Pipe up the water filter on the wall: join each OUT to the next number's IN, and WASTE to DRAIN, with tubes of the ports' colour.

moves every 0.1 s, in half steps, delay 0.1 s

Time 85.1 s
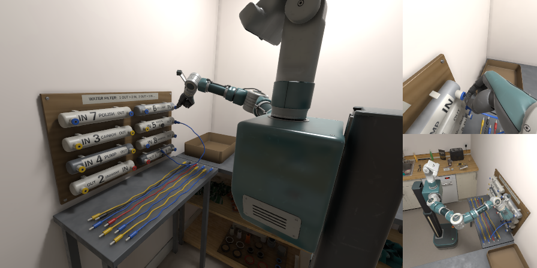C516 R470539527438576521540507591000t515541623i517552625m506544565r490542558l478541552e564521464

Rt501505499i501494498
Rt502515494i503483493m500501498r500501498l500500499
Rt503521491i504478490m500500497r500500497l501500497
Rt501512496i500488496m500500497r500500497
Rt501503499i497497499m500500497r500500497l501501497
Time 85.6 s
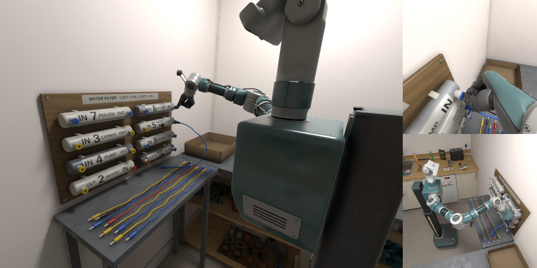C516 R470539527438576521540507591000t515542624i520550625m506544572r490540564l479539558e565521464

Rt502502499i500497499m500500497r500500497l500500498
Rt502502499i501499500m500500497r500501498l500500498
Rt501504499m500500499r500501500l500500501
Rt501506498i500497499m500500501r500501501l500500501
Rm500500501
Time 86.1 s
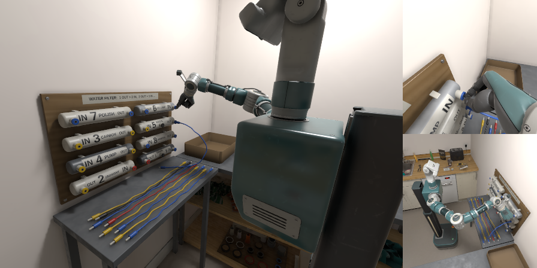C516 R470539527438576521540507591000t514540624i518551626m506543568r490541560l479540555e564521464

hold
R500500489500498500500t501502499i500499499
R500504480501496499500t501494500i499507501m500500503r500500502l500500502
R501522469500496497500t501488500i498514500m500500505r500498503l500499503
R499544459500496497500t501487500i498514500r500498503
R495564452501494496500r500500502l500500502
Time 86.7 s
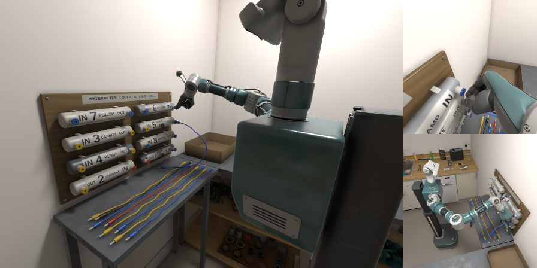C516 R469541523439576520538506592000t514536624i516557626m506543572r490541563l479539557e566522464

R494578448503494494500t500496500r500500502
R491588445503492494500r500501501e511524503
R491596447503490492500t501500500
R487600454502486490500
R484602463502484487500
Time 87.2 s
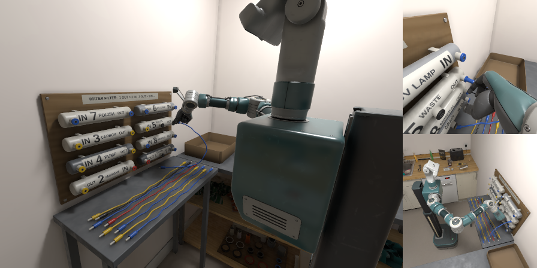C516 R467563511442579518532502595013t514527624i515566626m506544574r491540566l478539559e569529465

R482604473502480487500t500501500e487532501
R483606480502476490500e490532501
R486604491500474494500e492536500
R489602500497474497500e499538499
R490592507494474500500e496536499
